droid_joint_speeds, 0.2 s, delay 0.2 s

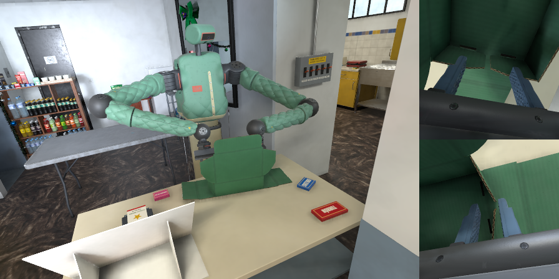R joints 90 38 -113 120 47 -70 95, 705 -84 89, 47 0 -88, 1 -100 0, 28. L joints 59 43 -70 110 68 -95 -28, 709 163 82, 0 0 -100, -100 0 0, 66. Torso joints 845. Base. Camera 1653 -169 676, -91 10 -39, 15 98 -10

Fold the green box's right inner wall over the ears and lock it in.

[0.19, 0.34, -0.05, -0.24, 1.01, 0.13, -0.90, 0.94, 0.02, 0.00, 0.01, 0.00, 0.02, -0.02, 0.00, 0.38, -0.019, 0.000, 0.000, 0.00]
